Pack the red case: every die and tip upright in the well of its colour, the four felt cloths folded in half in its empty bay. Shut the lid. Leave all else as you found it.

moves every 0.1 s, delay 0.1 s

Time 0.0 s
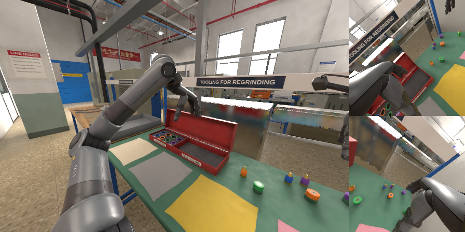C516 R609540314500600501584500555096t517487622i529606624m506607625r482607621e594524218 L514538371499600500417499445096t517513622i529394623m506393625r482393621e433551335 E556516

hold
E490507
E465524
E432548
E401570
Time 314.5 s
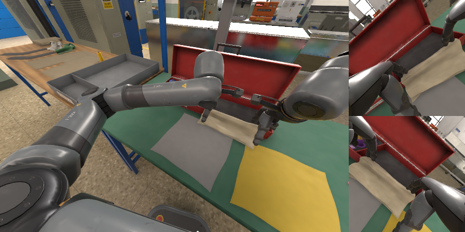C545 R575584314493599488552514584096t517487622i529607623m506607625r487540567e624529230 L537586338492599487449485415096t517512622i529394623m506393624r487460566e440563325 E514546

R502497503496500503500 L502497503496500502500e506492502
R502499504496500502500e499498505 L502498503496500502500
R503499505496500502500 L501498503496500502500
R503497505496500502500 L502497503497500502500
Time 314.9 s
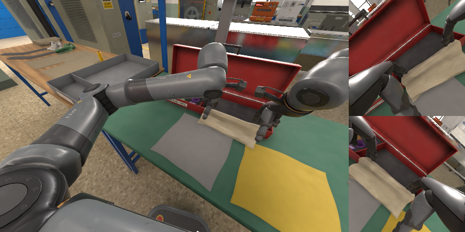C545 R576583315489598483551521583096t517487622i529607623m506607625r487540567e624528232 L538585339489598481449478417096t517512622i529394623m506393624r487460566e443560325 E514546

R503498504496500502500 L502498504497500503500
R503498505497500502500 L503498504496500503500
R504499505496500502500 L503498504496500502500
R503499505496500503500 L502498504496500502500
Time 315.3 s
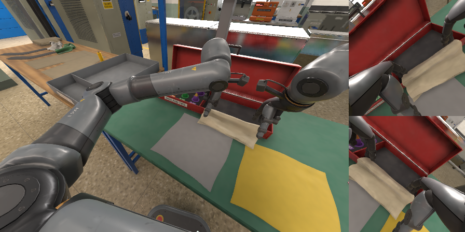C545 R577582317486596477551527582096t517487622i529607623m506607625r487540567e623529235 L539584341485596476450472418096t517512622i529394623m506393624r487460566e446559326 E514546

R503498505497500503500 L502498504496500502500
R503498505497500502500 L503498503496500502500
R503498505496500502500 L503498503497500502500
R503499505496500502500 L502498504497500502500
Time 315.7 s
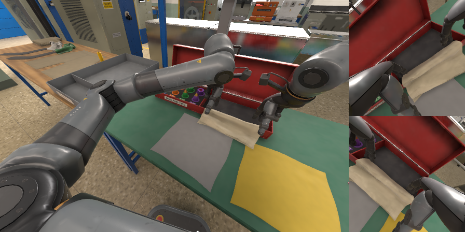C545 R579582319482594472549533580096t517487622i529607623m506607625r487540567e623529237 L540583342482594471451466420096t517512622i529394623m506393624r487460566e449557326 E514546

R503499505496500502500 L502498504496500502500
R504498505496500502500 L502498504496500502500
R503498505496500502500 L503498504496500502500
R502499504497500502500 L502498503497500502500
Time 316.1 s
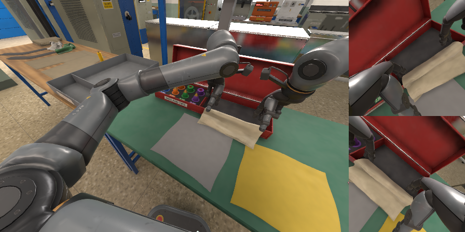C545 R580581321479592466548540578096t517487622i529607623m506607625r487540567e623530241 L541583344479591465453459422096t517512622i529394623m506393624r487460566e453556326 E514546

R502499503498500502500 L502498502498500501500
L501499502
R501499501
L499500500500500500500
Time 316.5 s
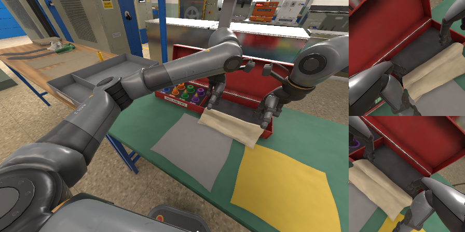C545 R581581322477591465547542577096t517487622i529607623m506607625r487540567e623530241 L541582345478590463453457423096t517512622i529394623m506393624r487460566e454556326 E514546

hold
L500500500
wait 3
L500499500
R500499499 L500499499
hold
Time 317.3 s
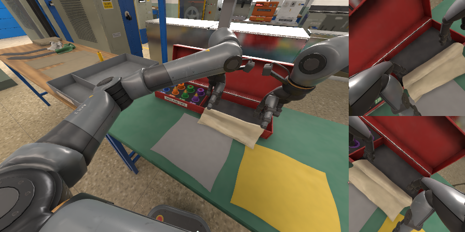C545 R581580322477591465547542577096t517487622i529607623m506607625r487540567e623530241 L541582345478590463453457423096t517512622i529394623m506393624r487460566e454555326 E514546

hold
hold
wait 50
R499501499 L499501499
R498502497 L498502498
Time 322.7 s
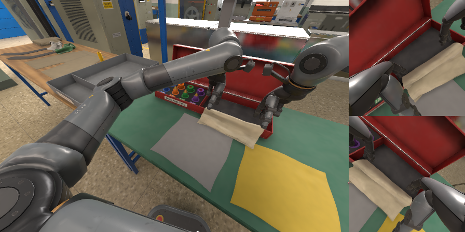C545 R581580322477591465547542577096t517487622i529607623m506607625r487540567e623530241 L541582344478590463453457423096t517512622i529394623m506393624r487460566e454556326 E514546

R497504495 L498504498
R496505493 L498506497
R495506493 L498508497
R495506494 L498508498
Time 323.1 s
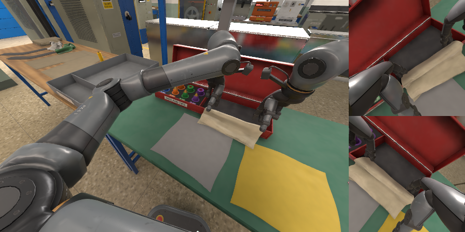C545 R579583319477591465548542577096t517487622i529607623m506607625r487540567e623530240 L540585343478590463453457423096t517512622i529394623m506393624r487460566e453557326 E514546

R497507495 L499508499
R498509497 L500508500
R499510499 L500509500
R500510500 L500509500
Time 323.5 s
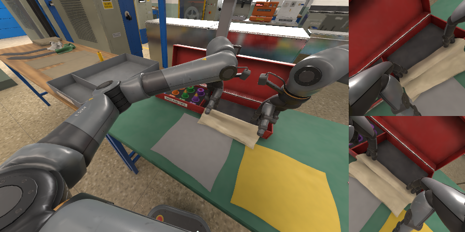C545 R578587318477591465548542577096t517487622i529607623m506607625r487540567e624531239 L540589343478590463453457423096t517512622i529394623m506393624r487460566e452559326 E514546

R500510500 L500509500
R500510500 L500508500
R500510500 L500508499
R500510500 L500508499
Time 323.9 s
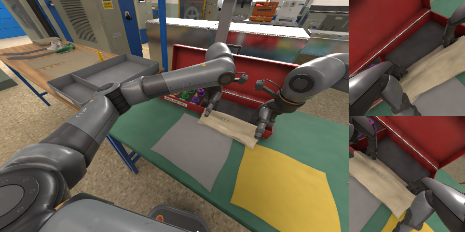C545 R578591318477591465547542577096t517487622i529607623m506607625r487540567e624532240 L540592343478590463453457423096t517512622i529394623m506393624r487460566e451561326 E514546

R499508500 L500507500
R500506500 L500505500
R500503500 L500503500
R500502499
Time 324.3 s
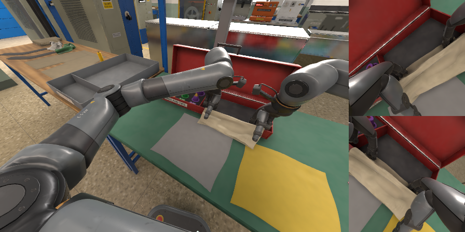C545 R578593318478591465547542577096t517487622i529607623m506607625r487540567e624533240 L540594343478590463453457423096t517512622i529394623m506393624r487460566e451562325 E514546

L500500500500500501500
hold
hold
hold
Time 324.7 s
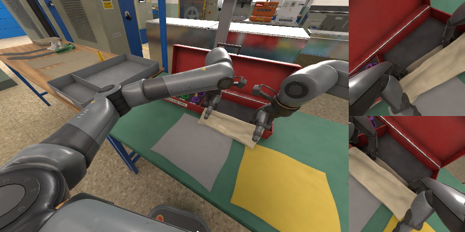C545 R578593318478591465548541578096t517487622i529607623m506608624r487540567e624533240 L540594343477590463453457423096t517512622i529394623m506393624r487460566e452562325 E514546

Rm500499500
L500501500
hold
R500501500 L500502500
hold
L499502500
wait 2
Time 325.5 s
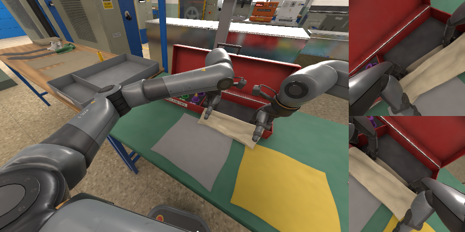C545 R578594318478591465548541578096t517487622i529607623m506607624r487540567e624533240 L540595343478591464453458423096t517512622i529394623m506394625r487460566e451562326 E514546

Lm500499501
hold
Lm500498501
Lm500498500
hold
hold
hold
Rm500498500
Rm500498501 Lm500497499
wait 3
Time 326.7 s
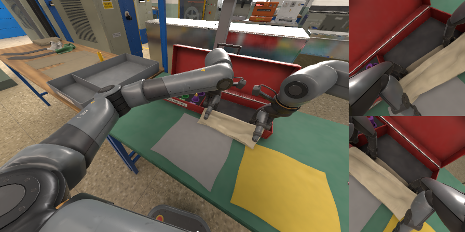C545 R578593318478591465548541578096t517487622i529607623m506607625r487540567e624533240 L540595343478591464453458422096t517512622i529394623m506393624r487460566e451562326 E514546

L500502500
hold
Lm500497500
hold
hold
Rm500499500
hold
hold
hold
Lm500496500
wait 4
R500501501 L500502500
R501501502 L501502501
R503501504 L502502503
R504501506 L503502505
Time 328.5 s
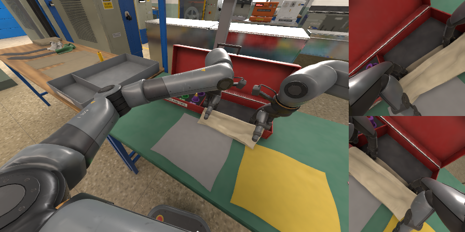C545 R579594319478591465548541578096t517487622i529607623m506606625r487540567e624533240 L541594343478591464453458422096t517512622i529394623m506393625r487460566e452562326 E514546

R504501508 L503502506499500500500
R505501508 L503502507m500497499
R505501509m500502500 L504502507
R505501509 L504502507m500497499
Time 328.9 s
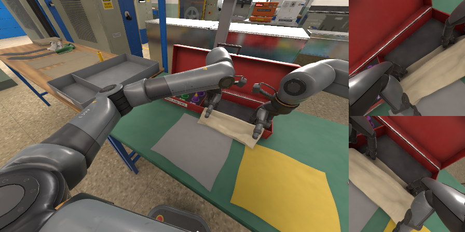C545 R581594322478591465548542577096t517487622i529607623m506605625r487540567e624534242 L542594346478591464453458422096t517512622i529394623m506393625r487460566e454561326 E514546

R505501509m500503500 L504501507
R506502508 L504502507
R506501508 L505502507
R505501508m500504499 L505501507
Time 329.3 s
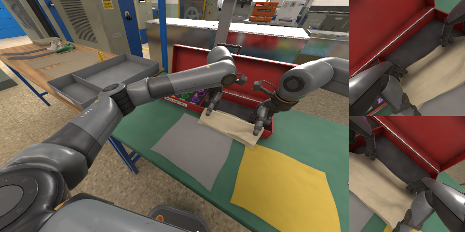C545 R583594325478591465548542578096t517487622i529607623m506605625r487540567e624534244 L544595349478591464453457423096t517512622i529394623m506392624r487460566e456561326 E514546

R505501509 L504502507m500498500
R505501508 L504502506
R505501508 L503502506
R504502507m500503500 L503502506m500498500
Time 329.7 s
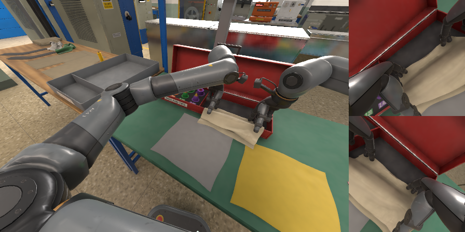C545 R585594329478591465548542577096t517487622i529607623m506607624r487540567e623535246 L546595352478591464453458423096t517512622i529394623m506393624r487460566e459560325 E514546

R503501506 L503502505
R502501504 L502502503
L501502502
R501502501 L501501502
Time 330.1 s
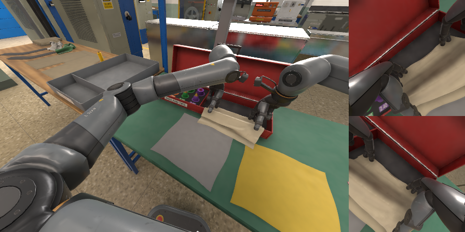C545 R586593331478591465548541578096t517487622i529607623m506607625r487540567e623535248 L547595353478591464453458423096t517512622i529394623m506393625r487460566e460560325 E514546

R501502501
hold
hold
hold
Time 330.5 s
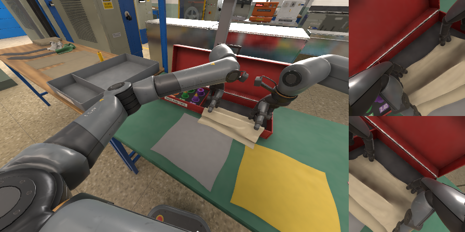C545 R586594331478591465548541578096t517487622i529607623m506607625r487540567e623535248 L547595353478591464453458423096t517512622i529394623m506393625r487460566e460560325 E514546

L500502500
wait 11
Lm500498500
hold
hold
hold
hold
hold
hold
hold
Rm500502499 Lm500499499
hold
hold
hold
Lm500498500
Rm500502500 Lm500498501
hold
hold
hold
Rm500502500
Rm500502501
R501501501
R502501502 L500501501
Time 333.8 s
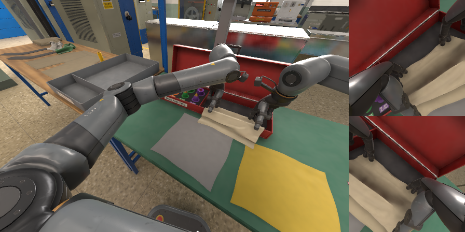C545 R586594331478591465548541578096t517487622i529607623m506607625r487540567e623535248 L547595353478591464453458422096t517512622i529394623m506393625r487460566e460560325 E514546

R502501504 Lm500499500
R503502505 L501502501
R503502505 L501502502
R503501504m500503499
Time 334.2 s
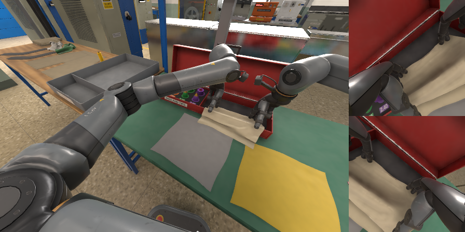C545 R587593333478591465548541578096t517487622i529607623m506606625r487540567e623536249 L547595354478591464453458423096t517512622i529394623m506394625r487460566e460560325 E514546

R502501503 Lm500498499
R502501503m500504499
Lm500497499
hold
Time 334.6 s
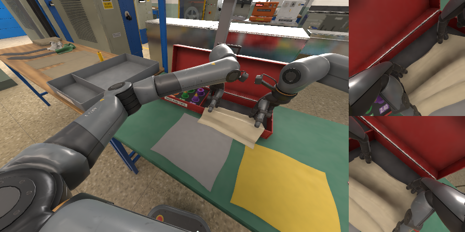C545 R588593334478591465548541578096t517487622i529607623m506608625r487540567e622536249 L547595354478590464453457423096t517512622i529394623m506393624r487460566e460560325 E514546

Lm500497500
L501501501
hold
Rm500502499
Rt500507502i499495502m500499500 Lt500493502i499505501m500501500
R500500500t500514502i499487502m500492500 L500500500t500486502i499511501m500507500
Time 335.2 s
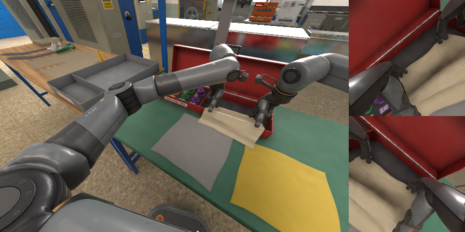C545 R588593334478591465548541578096t517488622i529607623m506608624r487540567e622536249 L547595354478591464453457423096t517512622i529394623m506393624r487460566e461559325 E514546

R500498500500500500500t500518502i498483502m500487501 L499498500500500499500t500483501i499515501m500512500
R499494499502500499500i499488500m500487500 L499494499502500499500t500487500i499513500m500512500
R499490499503500498500t500511500i499491499m500488500 L499490499503500498500t500489500i499512500m500512500
R498489498503500498500t500512500i499490500m500488500 L499489498503500498500t500488500i499512500m500512500
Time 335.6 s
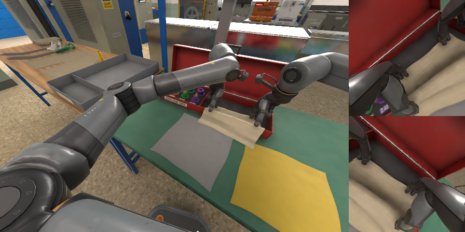C545 R588591333479592467548539578068t517506624i527588625m506593624r487540567e622535248 L547592353479592466452460422068t517494623i527412625m506407624r487460566e459559325 E514546

R498492497503500498500t500514500i499489500m500488500 L499492497503500498500i499512500m500512500
R498495497504500498500i499488500m500488500 L499495497504500498500i499511500m500512500
R498497497504500498500t500502500i500495500m500488500 L498497498504500498500t500497500i500505500m500512500
R498497497504500497500t500502500i500495500m500495500 L498497498504500498500t500498500i500504500m500505500
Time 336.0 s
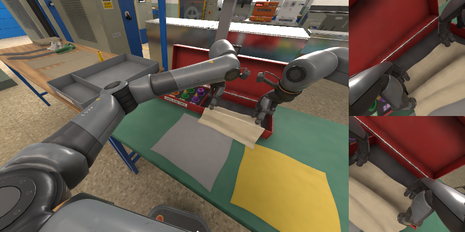C545 R587589332481594471549534580043t517519624i526576625m506580625r487540567e623534245 L547590353482594470452465420046t517484624i526425625m506420624r487460566e456559325 E514546

R498498497504500497500m500495500 L499498498504500498500t500497500m500505500
R498498497504500498500t500503499i500497499m500499499r500500499 L499498499504500497500t500497500
R498498497504500498500t500501500i500499500m500499500 L498498498504500497500t500499500m500501500
R498498496504500498500m500499500 L498498497504500498500t500495499i500503499m500503499r500500499
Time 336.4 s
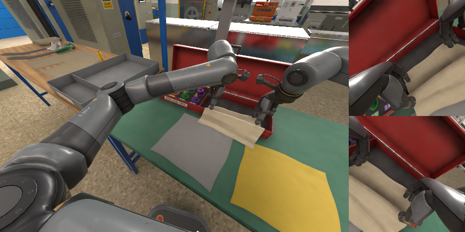C545 R587588331485596477550527582036t517521624i526573624m506574624r487540567e623533243 L546589352485596476450472418038t517482624i526427625m506426624r487460566e453560326 E514546

R498498496504500498500 L499498497504500498500t499500500i500501500m500501500r500500501
R498498496504500498500 L499498498504500498500t500495500i500502500m500503500r500500499
R497498497504500497500 L498498498504500498500t500500501i500498501m500499501r500500501
R498498497504500497500 L498498497503500498500
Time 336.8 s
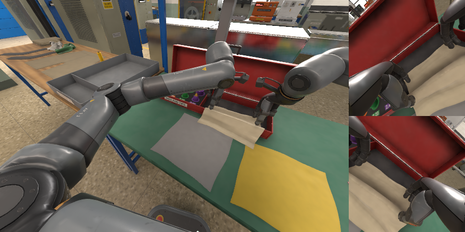C545 R586588330488598483551521583037t517520624i526573625m506573624r487540566e624532240 L546588351488598482449478417033t517479623i526429624m506428624r487460566e450561326 E514546

R498498497503500498500 L498498498503500498500i500498500m500499500
R498498496503500498500 L499498498504500498500t500501500
R498498496504500498500 L499498498504500498500
R497498496504500498500 L499498497504500497500
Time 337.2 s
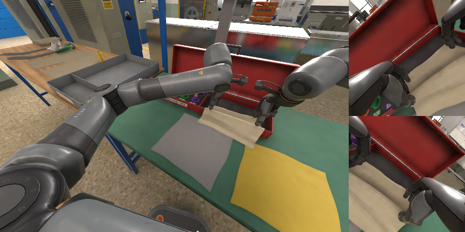C545 R585587329492599488552515584037t517520624i526573625m506573624r487540566e624531238 L545588351492599487449485416036t517479624i526427625m506427625r487460567e448561325 E514546

R497498497504500497500 L498498497504500497500
R498498497504500497500 L498498498504500498500
R498499497504500498500 L499499498504500498500
R498499497504500498500 L499499498504500498500
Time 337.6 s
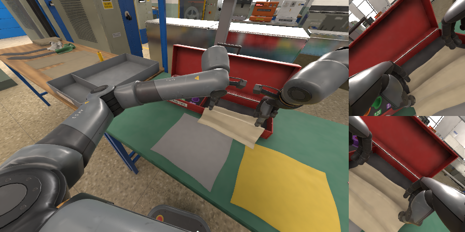C545 R584586328496600495552506585037t517520624i526573625m506573624r487540566e624531235 L545587350496600494448492415036t517480624i526427625m506427624r487460567e445562325 E514546

R498500497504500498500 L499500498504500498500
R498501497503500498500 L498501498503500498500
R498503497502500498500 L498503497503500498500
R499507497 L499507498
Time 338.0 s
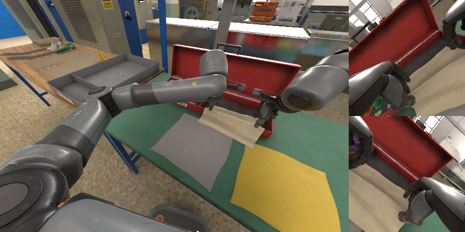C545 R584586327499600499553501585037t517520624i526573625m506573624r487540566e624530234 L544587349499600498448498415036t517480624i526427625m506427624r487460567e443564325 E514546

R500512498501500500500 L500511499
R500514499 L500513500
R500513500 L500514500
R499513500 L499514500
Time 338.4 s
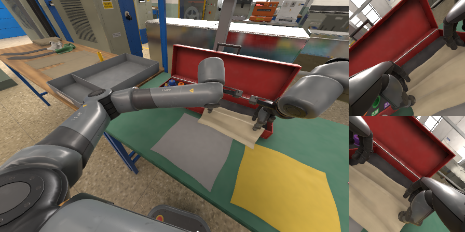C545 R583592326499600500552500585037t517520624i526573625m506573624r487540566e624532234 L544592349499600499448499415036t517480624i526427625m506427624r487460567e442566324 E514546

R499512500 L499513500e497502499
R500510500 L500510500
R500507500 L500507500
R500505500 L500505500
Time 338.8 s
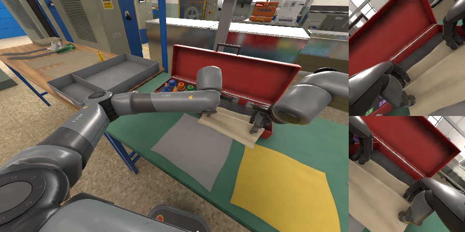C545 R583596326499600500552500585037t517520624i526573625m506573624r487540566e625533235 L544597349499600499448499415036t517480624i526427625m506427624r487460567e441568324 E514546

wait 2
R500500500
L500500500
hold
Rt500503500i500498500m500499500 Lt500499500i500501500m500501500
Rt500506500i499494500m500495500 L500499500
